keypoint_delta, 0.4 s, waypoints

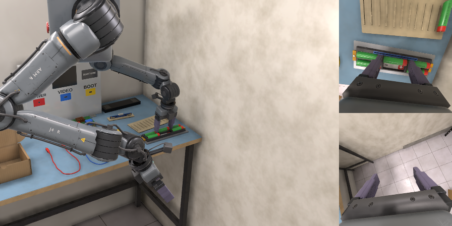R 20 766 993, 48 84 23, 39 3 -92, 94. L 24 932 1670, -10 98 15, 83 0 56, 72. Base. Camera 969, 3 45 89, 100 -6 0

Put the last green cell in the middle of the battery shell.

R500500500 L490475508534492502506506511 B500500500
